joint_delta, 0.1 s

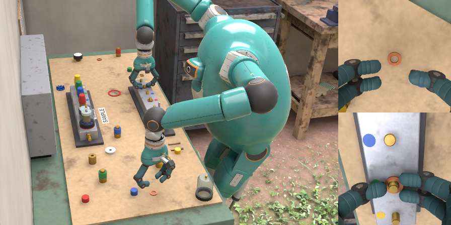R joints 131 55 -117 130 101 -53 78, 346 -116 61, 0 -1 -100, 98 18 0, 14, tips 0 -18 130, 12 13 131, -12 13 131. L joints 125 113 -128 113 -83 69 51, 345 492 50, 0 0 -100, 84 54 0, 32, tips 0 26 129, 12 -24 130, -12 -24 130. Torso joints 457. Base. Camera 444 1580 973, -11 -85 -52, -99 10 5

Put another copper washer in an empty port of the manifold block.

R497498498500495502504486t500502498i500497499m500497499 L500500500500500500500499t500500500i500500500m500500500 B500500500
